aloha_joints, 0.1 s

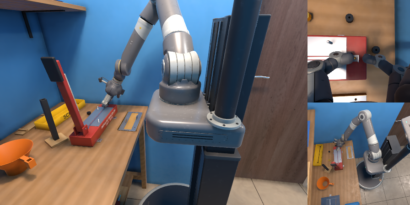R joints 79 43 39 126 46 -7 -5, 498 -316 70, 50 -7 -86, -5 -100 5, 17, tips 0 -22 158, 30 124 157, 0 18 160, -30 124 158. Torso joints 811. Base. Camera 85 561 511, 11 -90 -43, -99 -12 -1
[1.381, 0.759, 0.675, 2.191, 0.796, -0.124, -0.080, 0.11, 0.000, -0.022, 0.158, 0.030, 0.124, 0.157, 0.000, 0.018, 0.160, -0.030, 0.124, 0.158, 0.811, 0.000, 0.000, 0.000]

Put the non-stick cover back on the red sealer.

[1.378, 0.749, 0.672, 2.192, 0.798, -0.115, -0.080, 0.11, 0.000, -0.021, 0.158, 0.030, 0.124, 0.157, 0.000, 0.019, 0.160, -0.030, 0.124, 0.158, 0.811, 0.000, 0.000, 0.000]
